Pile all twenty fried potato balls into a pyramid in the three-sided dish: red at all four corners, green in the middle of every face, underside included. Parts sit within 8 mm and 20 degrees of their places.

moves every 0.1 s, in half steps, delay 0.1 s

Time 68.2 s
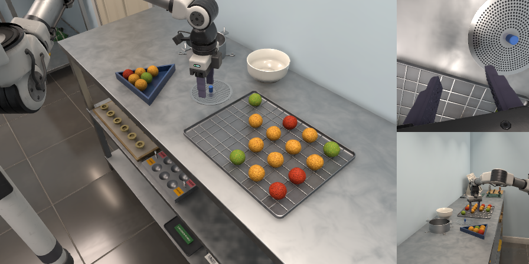C544 R500645443500600500536500593057e417566472

R588500440
R586502440
R585504443
R576510449
R564514458
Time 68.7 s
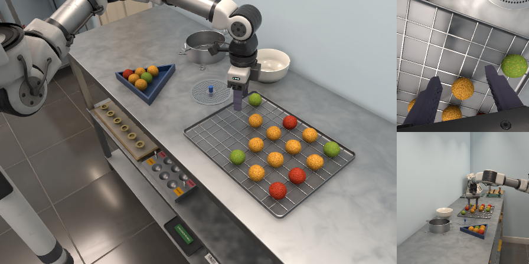C544 R523646428499600500536500593057e442569464

R543518473
R523520486
R509514494
R503504497
hold
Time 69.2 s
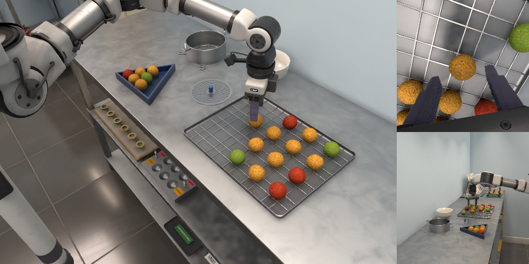C544 R529649424500600500536500593057e449572460

hold
R498512500
R498524500
R500534500
R500538500500500500483
R500534500
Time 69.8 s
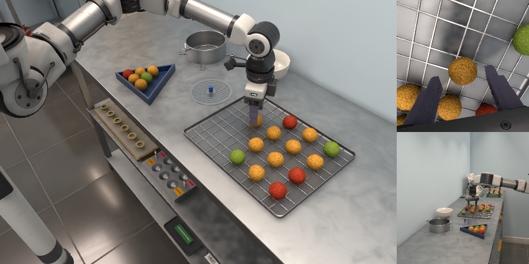C544 R529655424500600500536500593057e449576461

R500524500
R500512500
hold
hold
R500500500500500500493
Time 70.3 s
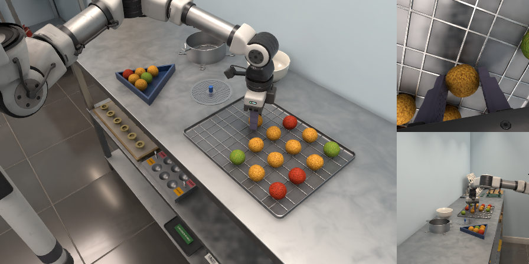C544 R529659424500600500536500593040e450577461

hold
hold
hold
hold
R500500500500500500507
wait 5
R500482500
R499462502
R485442514
